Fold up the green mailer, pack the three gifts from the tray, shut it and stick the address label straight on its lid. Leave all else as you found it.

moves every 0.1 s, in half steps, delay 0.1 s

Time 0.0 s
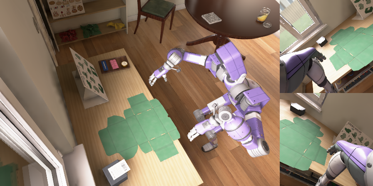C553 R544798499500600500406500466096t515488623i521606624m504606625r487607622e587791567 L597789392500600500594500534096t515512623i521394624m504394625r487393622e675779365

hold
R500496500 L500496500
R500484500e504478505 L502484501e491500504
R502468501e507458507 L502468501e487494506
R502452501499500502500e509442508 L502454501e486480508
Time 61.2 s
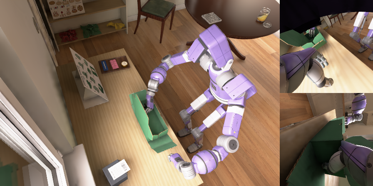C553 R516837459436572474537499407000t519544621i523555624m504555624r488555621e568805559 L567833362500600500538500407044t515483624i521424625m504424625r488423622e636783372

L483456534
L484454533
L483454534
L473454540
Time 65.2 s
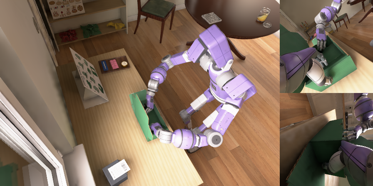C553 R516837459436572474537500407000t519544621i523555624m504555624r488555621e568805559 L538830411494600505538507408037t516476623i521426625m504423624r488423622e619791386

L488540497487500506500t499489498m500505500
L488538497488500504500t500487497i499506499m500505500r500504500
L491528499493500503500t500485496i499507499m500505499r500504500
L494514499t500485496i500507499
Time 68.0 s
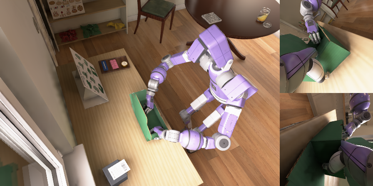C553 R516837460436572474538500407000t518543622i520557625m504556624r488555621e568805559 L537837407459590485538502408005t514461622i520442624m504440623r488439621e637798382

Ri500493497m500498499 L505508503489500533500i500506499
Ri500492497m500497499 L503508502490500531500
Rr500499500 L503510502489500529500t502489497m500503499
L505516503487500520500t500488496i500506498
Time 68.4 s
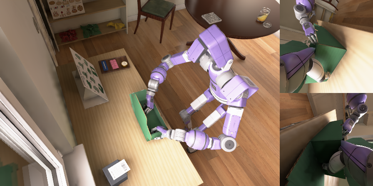C553 R516837459436572474538500407000t518543622i521556625m504556624r488555621e568805559 L537837407442579479538504408006t515462623i521442624m504441624r488440621e643801382

L506522501484502514500t500485495i500507498m500502500
L505526503485504509500
L503526502485504505500
L503528502485504505500i499508497m500503499
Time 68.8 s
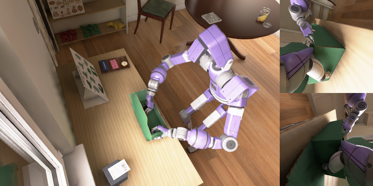C553 R516837460436572474538500407000t518543622i521556625m504556624r488555621e568805559 L537836407438574472539498408005t517462624i521443625m504441624r488440621e645802383

L503526502487502506500
L504522500495502508500
L503516499503502511500
hold
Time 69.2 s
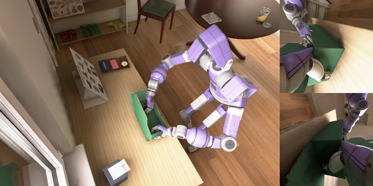C553 R516837459436572474538500407000t518543622i521556625m504556624r488555621e568805559 L537836407439573470539494408005t516463624i521443625m504442624r488440621e645802383

hold
hold
Rt500505499i499496499m500499500 Lt500492498i500504499m500501500
Rt499500500i500499500m500499500r500499500 Lt499500500i500501500m500501500
Rt500499500i500501500m500501500r500501500 Lt500501500i500499500m500499500r500499500
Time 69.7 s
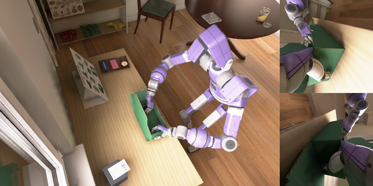C553 R516837460436572474538500407000t518542622i521557625m504556625r488555622e568805559 L537836407438573470539496408006t516464624i521443625m504442624r488440621e645802383

Rt500499500i500502500m500502500r500502500 Lt500501500i500498500m500498500r500498500
Rt500499500i500502500r500503500 Lt500501500i500497500m500497500r500497500
Rr500502500 Lt500502500i500497500m500497500r500497500
Lt500502499i500499500m500499500r500499500
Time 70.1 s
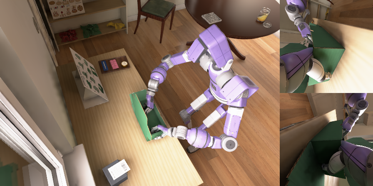C553 R516837460436572474538500407003t518540622i521559625m504558625r488557622e568805559 L537836407438572471539496408012t516466625i521440625m504439624r488437620e645802383

Lr500501500
Rt500500499 Lt499502500i500499500m500499500
L505518496499502506500i500498500r500500501
R497504501500500500500 L505504496501502498500t499506501i500494501m500494501r499495501
R496486502504500493500 L506478499506502487500
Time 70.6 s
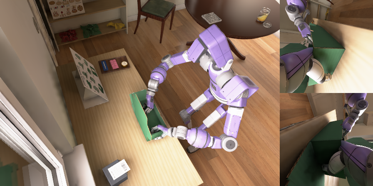C553 R516837460436572474538500407004t518540622i521559625m504558625r488557621e568805559 L537836407438572471539496408015t516468624i521439625m504438624r488438621e645802383

R493468500506500487500 L503452499513502480500i500496500r500496500
R493454500506500483500 L502434501516500475500r500498500
R493440500509500478500 L502436504515500472500
R491412499512500470500 L500438507515500469500
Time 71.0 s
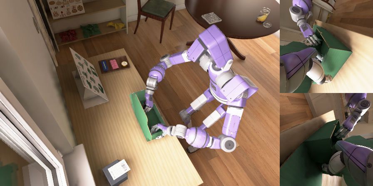C553 R515831460444580478538500407004t518540621i521559625m504558625r488557621e562800557 L538827408451584478538497408025t515473625i521433625m504433625r488432621e637796380

R488394509512500470500t499493502i500506500m500507500r500509500 L495442516515500469500
R489398529511500474500t498484502i500512500m500514500r500511500 L486452529515500469500
R488424554509500478500t498481502i500515500m500514500r500515500 L480466544516500467500
R482462578508500479500t499485501i500511500m500511500r500511500 L474482550515500469500
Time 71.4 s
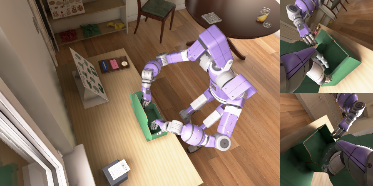C553 R514813463459590484538500407017t517533623i521565625m504565625r488565621e554791554 L538817411469594486537499407025t515473625i521433625m504433625r488432621e628791380

R479486595508500479500m500506501r500508500 L471498550515498469500
R477498601508500479500 L471514550515498469500
R477500601508500479500 L476530542512500472500
R478500599508500479500t500499501 L484546530507500481500
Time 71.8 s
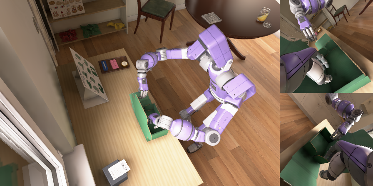C553 R510808483475596490538500407042t515519624i521576625m504576626r488576622e554784564 L532817423493600497538500407025t515473625i521433625m504433625r487432621e610788390

R478500599509500482500 L490556515504500490500
R478502599509500482500 L494560506
R480516593510500480500 L497562501
R479538583508500479500 L498564499
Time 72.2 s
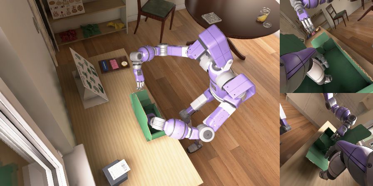C553 R506808504488599495538500407043t515518625i521576625m504576626r488577622e556779570 L531828426500600500538500407025t515473625i521433625m504433625r487432621e608791394

R485566562509500482500 L500554500
R492588532506500487500 L500538500
R498598511504500493500 L500524500
R498606503 L501522498
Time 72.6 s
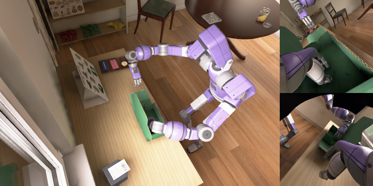C553 R504823515500600499538499408043t515518625i521576625m504576626r488577622e556783568 L531838426500600500538500407025t515473625i521433625m504433625r487432621e609794396

R499582502 L501520498
R498544499 Lt499500500
hold
hold
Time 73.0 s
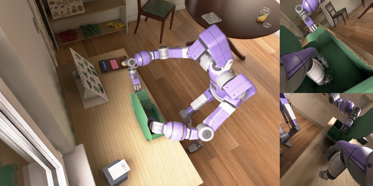C553 R504836516500600500538500407043t515518625i521576625m504576626r488577622e557787566 L530838426499600499538500407025t516474624i521433625m504433625r487432621e609794396

Lm501499500
Li500499501
Lt498500500
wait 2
R506490483
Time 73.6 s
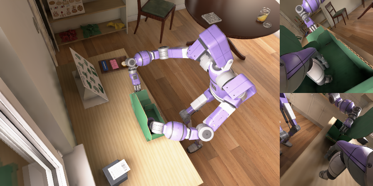C553 R504836515500600500538500407043t515518625i521576625m504576626r488577622e557787566 L530838426499600500538500407026t516474624i521434625m504432625r487432621e609794396

R513476468e496492502
R515460460 Li501497501
R513452464 Lt497499500
R512446462
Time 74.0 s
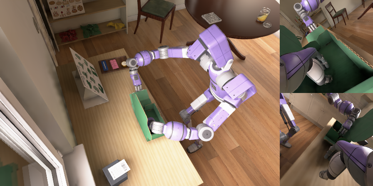C553 R507830509500600500538500407043t515518625i521576625m504576626r488577622e557785567 L530838426499600500538500407026t516474624i521434625m504432625r487432621e609794396

R513448461 Li500497500
R508450449 Li500496500
R507456436
R505462423
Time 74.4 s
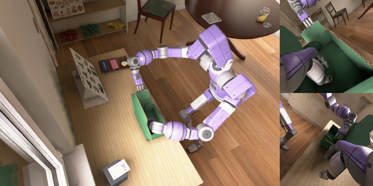C553 R509819500500600500538500407043t515518625i521576625m504576626r488577622e554784563 L531838426500600500538500407026t516474624i521433625m504432625r487432621e609794396

R506468414m500501499
R508476411 Lt497500500m499501500
R510480408
R510488412 Lt496500500i500497501
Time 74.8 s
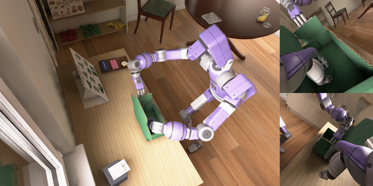C553 R511813485500600500538500407043t515518625i521576625m504576625r488577622e550784554 L531838426500600499538500407026t516474624i521433625m504432625r487432621e609794396

R509492421498500499500t500498499i500502500m500502500r500501500
R509498444489500495500
R508500468479502492500t500499500m500503501r500501500
R509504482474502489500
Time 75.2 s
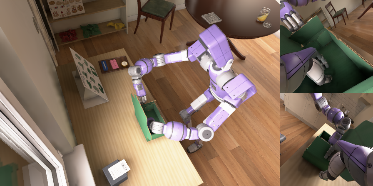C553 R514811469502600495538495408046t515516624i521577625m504577625r488577622e547786544 L531838426500600500538500407026t515473624i521433625m504433625r487432621e609794396

R511504483471500489500 Li501497501
R509504482471500489500e514522511
R509506482474500489500t500497500i500503500m500504500r500503500 Le502502497
R507512485476502490500m499505500
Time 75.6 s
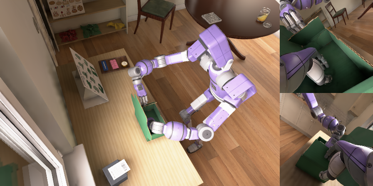C553 R516811464509597476536474410047t515516625i521578625m504578625r488578621e550791545 L531838426499600500538500407026t515474624i521433625m504433625r487432621e609794396

R504516486476502490500
R503520488478500491500 Lt496500500
R504522486479498492500t500498500i500504501m500505501r500503500
R506528483485500493500t500497500i499505501
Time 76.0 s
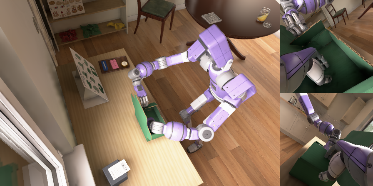C553 R518814461516590460533457416052t515513625i521580625m503581625r488581621e554796545 L530838426499600500538500407025t513473624i521433625m504433625r487432621e609793395

R505530480
R504522486498500499500t500499500i500502500m501504500 Lt499500501i500496502
Ri500499500
R499504497m500502500
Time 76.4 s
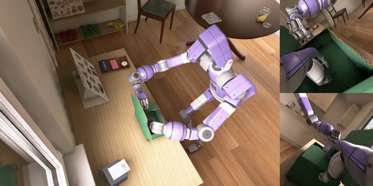C553 R519818458518588455532452418058t515511625i521584626m504584626r487583621e555799543 L530838426499600500538500407025t513473624i521433625m504433625r487432621e609793395

Lt500501500
R499504497503500499500m500499500 Lt501501500
R500512493513500506500i501499499 Li500495500
R501520487522500509500m500498500 Lt502501500
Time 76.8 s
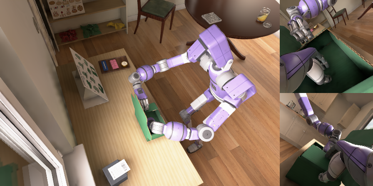C553 R519819458518588456532453418059t515511625i521583626m504586625r487583621e555799543 L530838426499600500538501407025t513473625i521434626m504433625r487432621e609793395

R502520489527500510500m500498500
R500518493524500508500m500498500
R500516496522500509500 Lt503502501i499496501
R500516496522500509500t500502500i499497501m500497501r500497500
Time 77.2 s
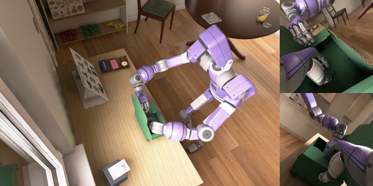C553 R520822457512595470535468412057t515511625i522582625m504584625r487583621e553797541 L530838426499600500538500407025t513473624i521433625m504433625r487432621e609793395

R499518497524500510500t500503499i499498500m500499500
R497524498526500511500t501511499i499494500m500497500r500495500 Lt504502500
R494532499520500513500t500506500i500497500m500499500r500496500
R489534498513500513500t500506500i500496500m500497500r500495500
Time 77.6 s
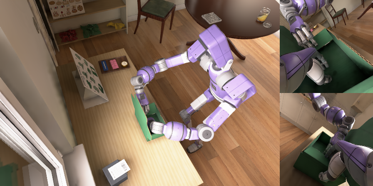C553 R519827457504599489537488408048t516517624i521578625m504581625r488579622e551794539 L530838426499600500537500407026t514474624i521432625m504433625r487432621e609793395

R489538498507500511500t500505500i500495500m500497500r500495500 Lt504501501i500497501
R488538497506500513500m500496500r500496500
R488538497506502513500t500505500i500495500m500497500r500496500
R488534497504502512500t500506499i500495500m500496500r500497500 L503518499
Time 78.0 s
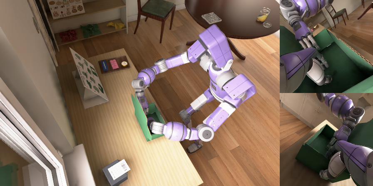C553 R517834457495600494537497407040t516521624i521574625m504577625r488573622e552795538 L530838426499600500537501407026t515474624i521432626m504433625r487432621e609793395

R490524501503500507500t500508498i500495499m500496499r500497500 L503512499i501498500
R492512502t500509498i500494499m500496499r500497500 L503506499
R493502503t500508499i500494499m500496500
R495500504t500508499i500493499m500497500 Lt501501500
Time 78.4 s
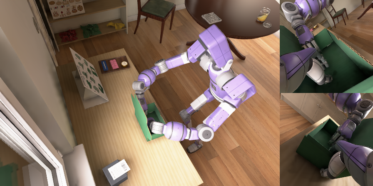C553 R515838457491600496537500407031t516526623i521571625m504573624r488571622e552796538 L530838426500600500538500407027t517474625i521431626m504433625r487432621e609793395

R496500507t500509499i500492499m500496500r500497499 Li500500501
R496502507t500511498i500491498m500495499r500496499 Li500501500
R495502508t501512497i499490498m500495499 Lt499501500
R496500507t501513497i499488498m500494499 Lt498500500i500503500
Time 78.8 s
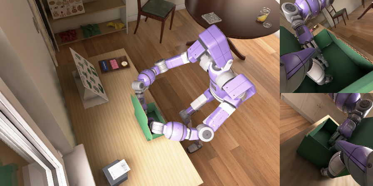C553 R514838458491600496537500407027t515529623i521570625m504571625r487569621e552796538 L530838426499600500538500407028t517474625i521429626m504433625r487432621e609793395

R497500505i499487497m500494498r500496499 Li500504500
Rt501513496i500486496m500493498 Lt498500500
Rt501515496i500486496m500493498r501496499 Li500505499
L502506497i500506499
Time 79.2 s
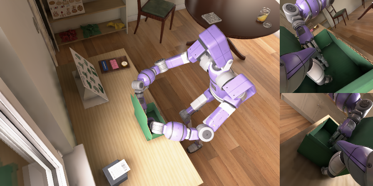C553 R514838459491600497537500407023t515531623i521568626m504569625r487568621e552796539 L530838426499600501538501407028t515474625i521429626m504433625r487432621e609793395

Rt502516495i499485495m500494498r500496499 Li500506498
Rt502517494i499484495m500493498
Rt502518494i499484495
Lt501501500i500498501
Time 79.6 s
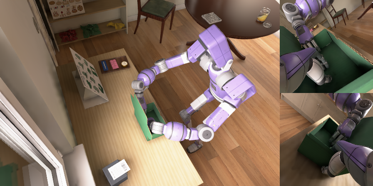C553 R514838459491600497537500407018t516533623i521565625m504566624r488566621e552796539 L531838426500600500538500407024t515473624i521436625m504433625r487432621e609793395

Rt502520493i499485495m500494498r500497500 Li500497501
Rt502521492i499484495
Rt503522491i499483494m501493498r501497500
R503498499t503523491i499483494r501496499 Li500497500
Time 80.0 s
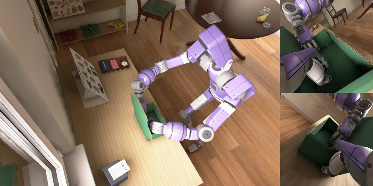C553 R514838459491600497537500407014t515534623i521563625m504564624r487564621e552796539 L531838426500600500538500407025t515474624i521435625m504433625r487432621e609793395

Rt503524491i499483494m500493498r500496499 Lm501499500
Rt503525490i499483494r500496499 Li500497501
Rt503526488i500482493m500492497r500496499
Rt504527488i500481492r500496499 Lt500499500
